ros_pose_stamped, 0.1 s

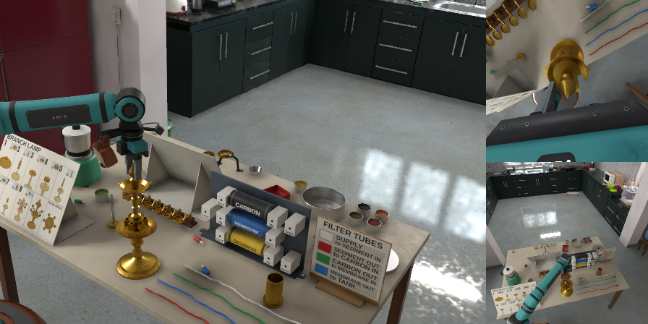R 554 -264 358, 0 0 -100, 4 -100 0, 41. Base. Camera -71 -1615 1173, 54 70 -46, 81 -59 5
pose: {position: {x: 0.5543, y: -0.2637, z: 0.3575}, orientation: {x: -1.000, y: -0.019, z: 0.000, w: 0.001}}
gripper: {position: 0.0410}
base: {forward: 0.0000, left: 0.0000, turn_left: 0.000}

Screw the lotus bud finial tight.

pose: {position: {x: 0.5542, y: -0.2632, z: 0.3571}, orientation: {x: -0.984, y: -0.177, z: 0.000, w: 0.001}}
base: {forward: 0.0000, left: 0.0001, turn_left: 0.000}
